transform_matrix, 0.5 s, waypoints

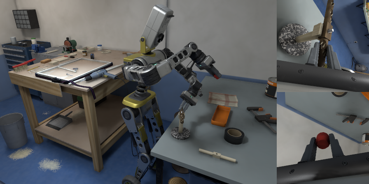R 526 -55 448, 68 28 -68, -66 64 -39, 31. L 333 -45 165, -11 -82 -57, -70 -34 63, 18. Base. Camera 794 -1154 845, -54 73 -42, 81 58 -3
right matrix: -0.328 -0.659 0.677 0.526 -0.711 0.644 0.283 -0.055 -0.623 -0.388 -0.680 0.448; gripper: 0.031
left matrix: 0.706 -0.699 -0.112 0.333 -0.467 -0.341 -0.816 -0.045 0.532 0.628 -0.567 0.165; gripper: 0.018
base: 0.000 0.000 0.000

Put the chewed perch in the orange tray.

right matrix: -0.328 -0.659 0.677 0.526 -0.711 0.644 0.283 -0.055 -0.623 -0.388 -0.679 0.448; gripper: 0.000
left matrix: 0.705 -0.700 -0.112 0.333 -0.467 -0.341 -0.816 -0.044 0.533 0.628 -0.567 0.195; gripper: 0.000
